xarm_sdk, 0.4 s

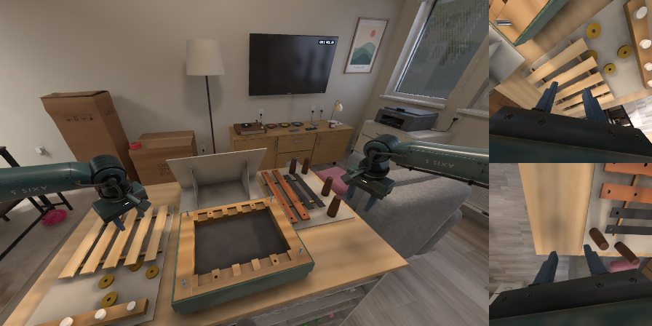R 522 -378 190, 8 -12 -99, 87 50 1, 50. L 459 355 169, 15 17 -97, -83 56 -2, 48. Base. Camera 119 1 583, 86 1 -52, 1 -100 0
right.set_servo_cartesian([522.3, -377.6, 190.4, 179.2, 8.4, 119.9])
right.set_gripper_position(385)
left.set_servo_cartesian([458.7, 354.7, 169.3, -178.6, 13.1, -124.0])
left.set_gripper_position(367)
base.move(0.0, 0.0, 0.0)

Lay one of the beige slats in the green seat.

right.set_servo_cartesian([522.1, -377.4, 190.3, 179.3, 8.5, 120.0])
left.set_servo_cartesian([469.4, 344.8, 139.9, -178.6, 14.9, -140.7])
base.move(0.0, -0.1, 0.0)
